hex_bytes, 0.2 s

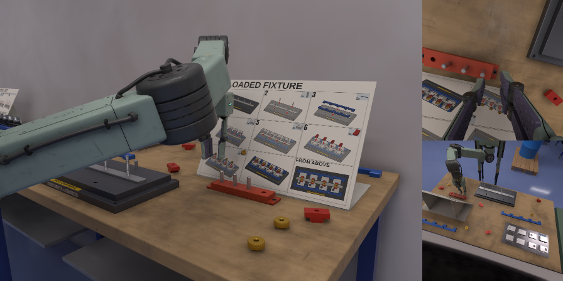R 4 208 808, -1 100 0, -91 -1 41, 26. Base. Camera 1164, 0 22 98, 100 2 0

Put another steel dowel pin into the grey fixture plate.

7E17438C381180686BC8B800800800
